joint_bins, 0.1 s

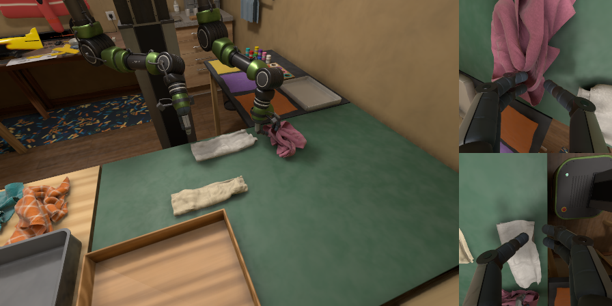R joints -46 -2 96 -30 -66 -130, 409 47 102, 0 0 -100, -100 -3 0, 21, tips 0 -20 145, 12 19 147, -12 19 147. L joints 18 7 78 15 -89 76, 479 382 48, -3 42 -91, 7 -90 -42, 25, tips 0 22 146, 12 -20 147, -12 -21 147. Torso joints 752. Base. Camera 1090 9 600, -68 21 -70, 33 94 -4

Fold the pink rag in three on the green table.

128 128 128 128 128 128 43 128 128 128 128 128 128 128 128 128 129 128 126 128 129 127 51 128 128 128 128 128 128 128 128 128 128 128 128 128
